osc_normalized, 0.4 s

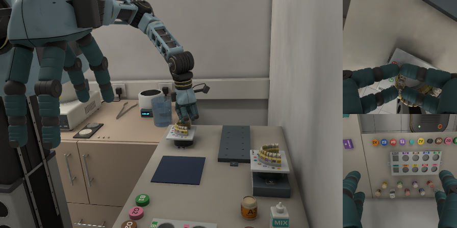R 341 -359 375, 0 0 -100, 0 100 0, 112, tips 19 -66 131, 19 66 131, -19 66 131, -19 -66 131. L 336 333 62, 4 2 -100, 46 -89 0, 0, tips 19 8 108, 19 -8 108, -19 -10 109, -19 10 109. Base. Camera 541 -655 489, -24 90 -36, 97 23 -8

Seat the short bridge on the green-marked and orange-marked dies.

[0.000, 0.000, 0.000, 0.000, 0.000, 0.000, -1.00, 0.000, 0.000, 0.000, 0.000, 0.000, 0.000, 0.000, 0.000, 0.000, 0.000, 0.000, 0.000, -0.001, -0.001, -0.020, 0.000, 0.000, 0.000, 1.00, 0.000, 0.000, 0.000, 0.000, 0.000, 0.000, 0.000, 0.000, 0.000, 0.000, 0.000, 0.000, 0.000, 0.000, 0.000]
